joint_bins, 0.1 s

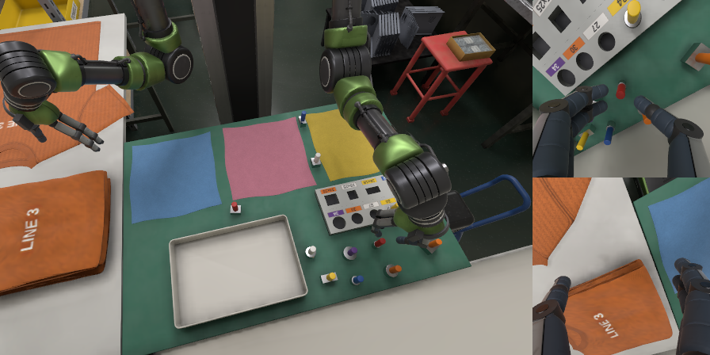R joints 47 -7 134 -36 -104 -133, 258 -498 149, 0 0 -100, 34 94 0, 126, tips 0 -75 146, 12 74 147, -12 74 147. L joints -4 27 80 -28 -83 -132, 662 226 93, -5 -4 -100, 68 73 -6, 32, tips 0 25 145, 12 -24 146, -12 -25 147. Torso joints 630. Base. Camera 758 -100 707, -45 11 -89, 23 97 0

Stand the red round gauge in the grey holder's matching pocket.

128 128 128 128 128 128 255 128 128 128 128 128 128 128 128 128 128 127 124 127 132 131 65 128 128 128 128 128 128 128 128 128 128 128 128 128
